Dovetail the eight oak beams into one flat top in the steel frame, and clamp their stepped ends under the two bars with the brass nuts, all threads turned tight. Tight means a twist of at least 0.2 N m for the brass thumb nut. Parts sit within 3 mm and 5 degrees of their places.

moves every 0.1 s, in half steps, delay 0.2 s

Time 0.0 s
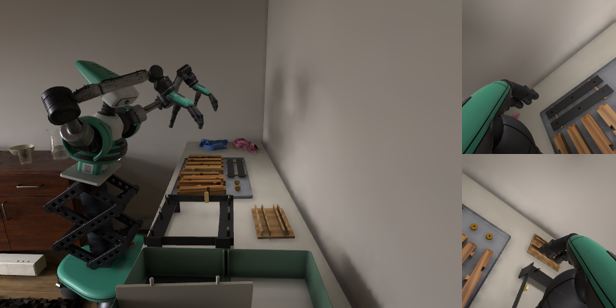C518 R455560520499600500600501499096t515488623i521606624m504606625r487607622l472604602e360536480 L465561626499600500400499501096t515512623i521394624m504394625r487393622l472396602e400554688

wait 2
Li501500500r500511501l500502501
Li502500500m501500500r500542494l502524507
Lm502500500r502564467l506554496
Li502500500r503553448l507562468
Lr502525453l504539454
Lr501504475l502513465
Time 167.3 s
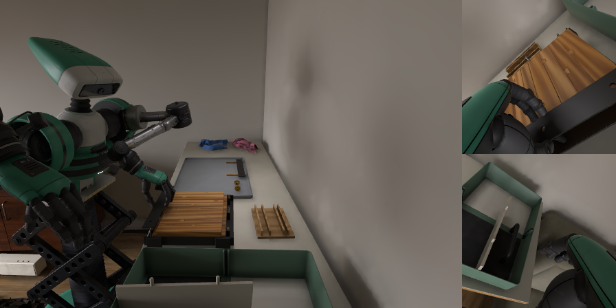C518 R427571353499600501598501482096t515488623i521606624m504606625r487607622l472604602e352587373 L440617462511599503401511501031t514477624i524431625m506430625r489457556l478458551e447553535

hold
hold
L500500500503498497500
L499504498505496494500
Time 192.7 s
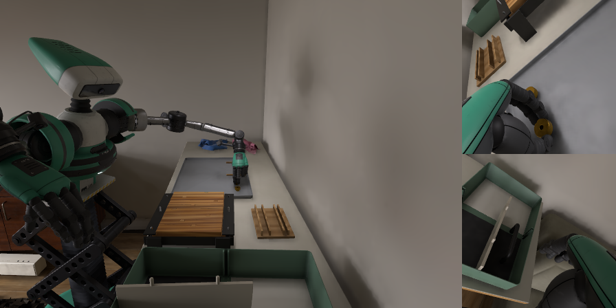C518 R427571353499600501598501482096t515488623i521606624m504606625r487607622l472604602e352587373 L507640566500600500501500600020t515471625i523435626m506435625r491459560l479459554e431572597

L494400449501500502500e494464508
L492396429e499464504
L492404414e505466496
L491426398e514474485
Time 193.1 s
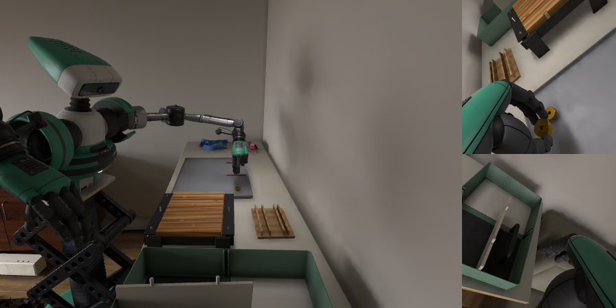C518 R426571353499600501598501482096t515488623i521606624m504606625r487607622l472604602e352586373 L507622559500600500501500600020t515470624i523435626m506435625r490458559l479459553e430565599

L490446383t500492498i500504499r500499499l500500499e521480474
L490472375e527488466
L491488373e531492459
L491498371e533496452
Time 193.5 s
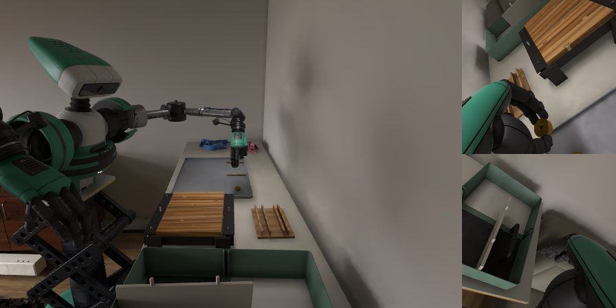C518 R426571353499600501598501482096t515488623i521606624m504606625r487607622l472604602e352586373 L505608536500600501501499600020t515470624i524435626m506435625r490458559l478459553e432559597

L490498369m500504499r500500499e533494445
L488500370t501491498m500505499l500500499e533494439
L488500370r500499498e531496433
L489502371l500499499e531498425
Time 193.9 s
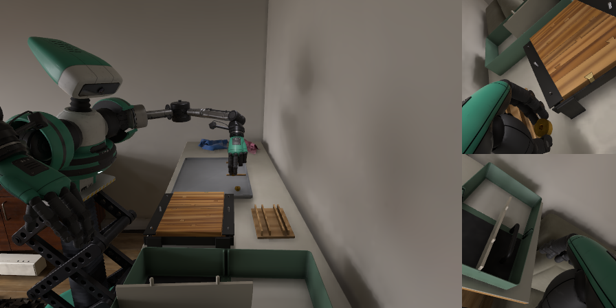C518 R427571353499600501598501482096t515488623i521606624m504606625r487607622l472604602e352587373 L502607505500600501501499600020t515470624i524436626m506435626r490458558l478459552e441557582

L491506371i499504499m500505498e527500418
L491514373e524502411
L491522379e519506408
L492524402e511510421
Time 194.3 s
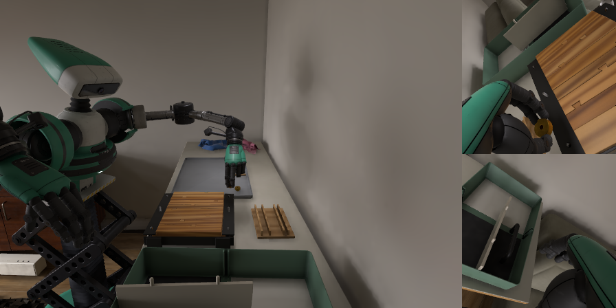C518 R427571353499600501598501482096t515488623i521606624m504606625r487607622l472604602e352587373 L500608481499600501501499600020t515470624i524436626m506435626r490457556l478458551e446557569

L494520428e506510439
L497510463
L498506488
hold
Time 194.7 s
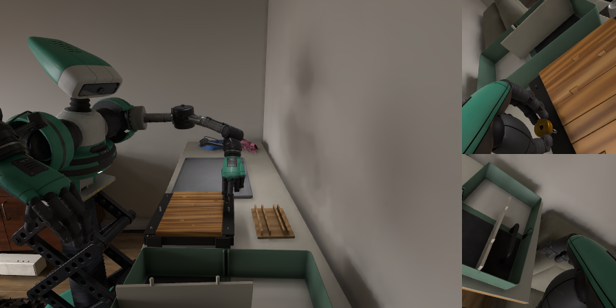C518 R427571353499600501598501482096t515488623i521606624m504606625r487607622l472604602e352586373 L498613462500600501501499600020t515470624i524436626m506435626r490457556l478458551e449558552

hold
hold
L503502501
L503508503
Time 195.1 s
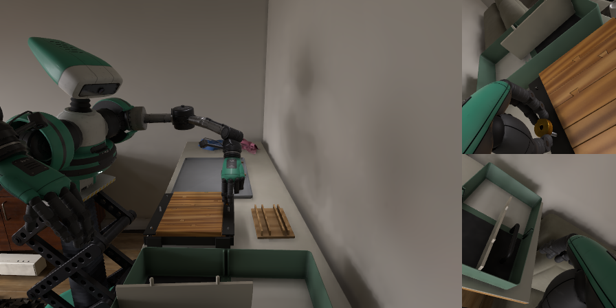C518 R427571353499600501598501482096t515488623i521606624m504606625r487607622l472604602e352587373 L498613462500600500501500600020t515470624i524436626m506435626r490457556l478458551e449559551

L503510503
L503510503
L501510502
L498512501
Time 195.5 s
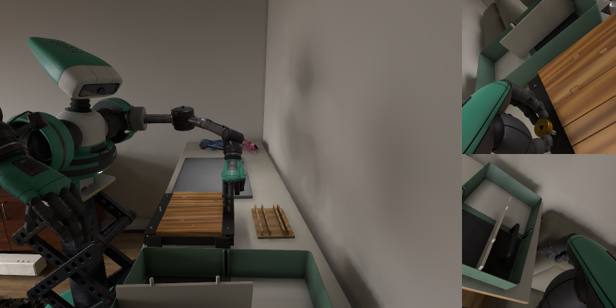C518 R427571353499600501598501482096t515488623i521606624m504606625r487607622l472604602e352587373 L498615462500600500501500600020t515470624i524436626m506435626r490457556l478458551e449560551

L498512501
L500510500
L501510502
L500510500
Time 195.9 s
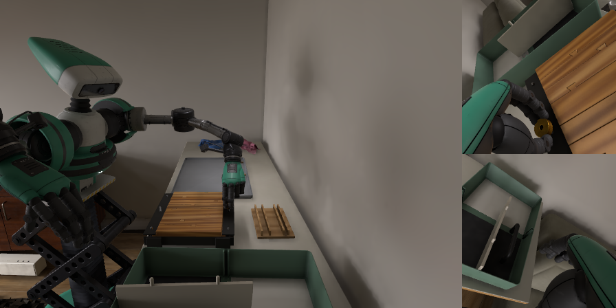C518 R427571353499600501598501482096t515488623i521606624m504606625r487607622l472604602e352587373 L498617462500600500501500600020t515470624i524436626m506435626r490457556l478458551e449561551

L500510500
hold
L500498500
hold
